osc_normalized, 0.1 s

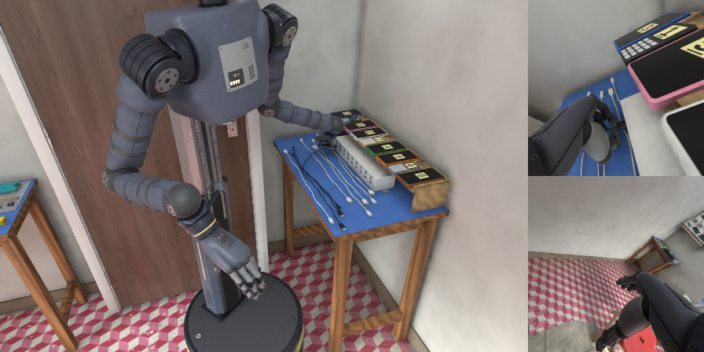R 339 -302 209, 0 0 -100, 99 17 0, 96, tips 15 -12 123, 21 106 124, 4 106 125, -13 107 122, -28 104 102. L 44 643 15, 6 21 -98, 87 -49 -5, 0, tips 16 -44 105, 19 -51 107, 7 -45 63, -10 -42 57, -22 -42 51. Base. Camera 751 -673 830, -55 64 -54, 78 62 -5

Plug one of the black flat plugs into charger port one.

[0.000, 0.000, 0.000, 0.000, 0.000, 0.000, -1.00, 0.000, 0.000, 0.000, 0.000, 0.000, 0.000, 0.000, 0.000, 0.000, 0.000, 0.000, 0.000, 0.000, 0.000, 0.000, 0.010, 0.006, -0.003, -0.005, -0.004, 0.023, 1.00, 0.000, 0.000, 0.000, 0.000, 0.000, 0.000, 0.000, 0.000, 0.000, 0.000, 0.000, 0.000, 0.000, 0.000, 0.000, 0.000, 0.000, 0.000]
